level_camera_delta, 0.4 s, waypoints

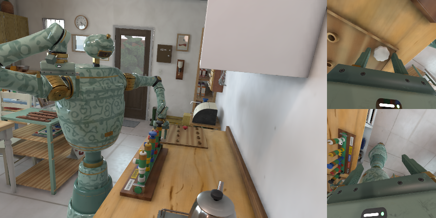R -382 177 759, 0 100 0, -90 0 -43, 110. L 23 583 1374, 0 100 0, -98 0 -19, 60. Base. Camera 619, 2 26 97, 100 -8 0

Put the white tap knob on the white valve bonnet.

R500500500 L500500500500500500460 B500500500
